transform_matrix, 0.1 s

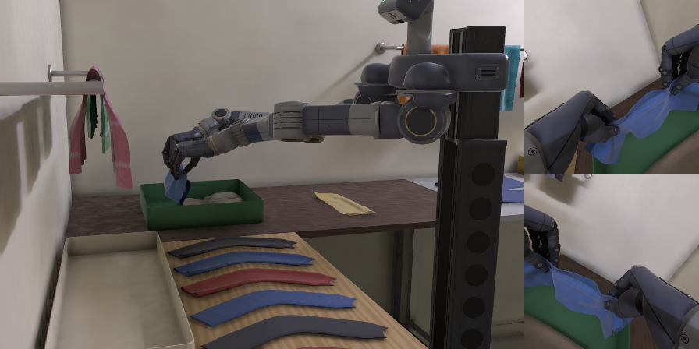R 689 -386 147, 33 36 -87, 85 28 44, 0, tips 14 38 125, 21 51 126, 5 51 126, -12 47 121, -28 49 110. L 659 -239 146, 44 -21 -87, -90 -4 -44, 0, tips 15 -38 126, 20 -53 126, 4 -49 127, -13 -47 122, -27 -49 109. Base. Camera 519 1459 468, -6 -98 -19, -100 6 0
right matrix: -0.398 0.855 0.332 0.689 0.891 0.276 0.359 -0.386 0.216 0.440 -0.872 0.147; gripper: 0.000; thumb: 0.014 0.038 0.125; index: 0.021 0.051 0.126; middle: 0.005 0.051 0.126; ring: -0.012 0.047 0.121; little: -0.028 0.049 0.110
left matrix: -0.057 -0.896 0.441 0.659 -0.977 -0.041 -0.210 -0.239 0.207 -0.443 -0.872 0.146; gripper: 0.000; thumb: 0.015 -0.038 0.126; index: 0.020 -0.053 0.126; middle: 0.004 -0.049 0.127; ring: -0.013 -0.047 0.122; little: -0.027 -0.049 0.109
base: 0.000 0.000 0.000

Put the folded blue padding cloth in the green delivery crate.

right matrix: -0.394 0.850 0.350 0.697 0.893 0.265 0.363 -0.384 0.216 0.456 -0.864 0.131; thumb: 0.017 0.061 0.117; index: 0.020 0.039 0.121; middle: 0.004 0.046 0.123
left matrix: -0.040 -0.888 0.459 0.665 -0.976 -0.064 -0.208 -0.238 0.214 -0.456 -0.864 0.128; thumb: 0.017 -0.060 0.117; index: 0.020 -0.040 0.121; middle: 0.005 -0.041 0.123
base: 0.000 0.000 0.001
